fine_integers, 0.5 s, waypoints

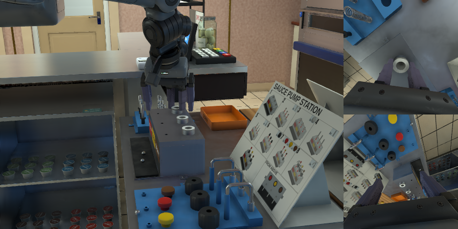R 361 -341 280, 11 35 -93, -95 30 0, 94. L 455 103 140, 1 1 -100, 70 -71 0, 38. Base. Camera 217 -1286 561, 15 94 -31, 99 -16 -2
36105,-34112,28023,-16721,22746,3113,9400,45500,10294,14006,-29021,-11916,-125,3813,0,0,0

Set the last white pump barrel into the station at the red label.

36096,-34106,28020,-16721,22746,3115,9400,45472,10333,14023,-29017,-11916,-121,5656,7,-5,1
